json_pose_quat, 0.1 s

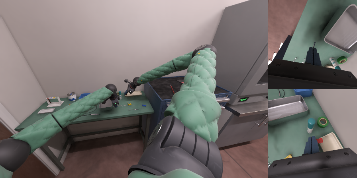R 606 -736 80, 63 10 -77, 46 -85 27, 1. L 573 -546 58, 11 -27 -96, 85 -47 23, 2. Camera 107 -89 577, 46 -75 -48, -85 -52 0
{"right": {"position": [0.606, -0.736, 0.080], "rotation": [0.045, 0.900, 0.272, 0.339], "gripper": 0.001}, "left": {"position": [0.573, -0.546, 0.058], "rotation": [0.143, 0.858, 0.493, -0.019], "gripper": 0.002}}

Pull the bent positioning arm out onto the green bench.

{"right": {"position": [0.612, -0.769, 0.076], "rotation": [0.028, 0.919, 0.196, 0.341], "gripper": 0.000}, "left": {"position": [0.568, -0.548, 0.034], "rotation": [0.133, 0.843, 0.520, -0.037], "gripper": 0.000}}
